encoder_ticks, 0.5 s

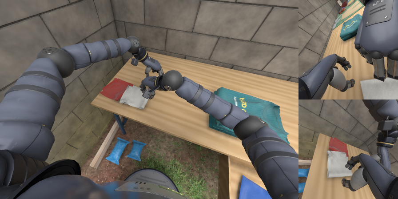R joints 58 14 -67 101 42 -68 27, 510 108 932, 9 10 -99, 63 76 13, 36, tips 15 21 124, 23 72 125, 7 73 125, -10 40 66, -22 39 60. L joints 89 29 -99 65 123 -56 -55, 632 98 932, 0 0 -100, -18 98 0, 36, tips 15 -21 124, 24 -72 125, 7 -73 125, -10 -40 66, -21 -39 60. Torso joints 686. Base. Head 12 52. Camera 124 16 1390, 60 13 -79, 21 -98 0
2713,2206,1287,3200,2525,1276,2351,36,15,21,124,23,72,125,7,73,125,-10,40,66,-22,39,60,3056,2378,923,2788,3449,1412,1419,36,15,-21,124,24,-72,125,7,-73,125,-10,-40,66,-21,-39,60,686,0,0,2048,2185,2639

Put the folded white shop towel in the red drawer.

2694,2182,1267,3151,2508,1310,2332,36,15,21,124,24,73,125,7,73,125,-10,40,66,-21,39,59,3033,2376,912,2785,3424,1421,1417,36,15,-21,124,24,-72,125,6,-73,125,-10,-41,66,-21,-39,59,686,0,0,2048,2186,2639
